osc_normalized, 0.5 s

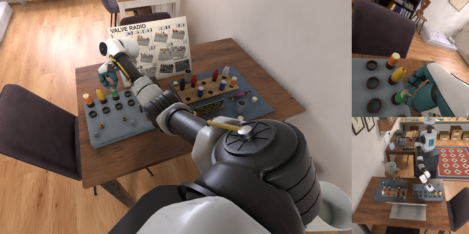R 655 -312 134, -1 8 -100, 90 43 2, 8, tips 15 33 124, 24 59 125, 6 55 125, -10 40 66, -21 39 60. Base. Head -49 53. Camera 56 -60 698, 37 -46 -81, -75 -66 2

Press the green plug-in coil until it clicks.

[-0.044, 0.007, -0.159, -0.001, -0.004, 0.000, 1.00, -0.001, 0.033, 0.003, 0.001, -0.038, 0.001, 0.000, -0.010, 0.000, 0.000, 0.000, 0.000, 0.000, 0.000, 0.000, 0.000, 0.000, 0.000, 0.000, 0.000]
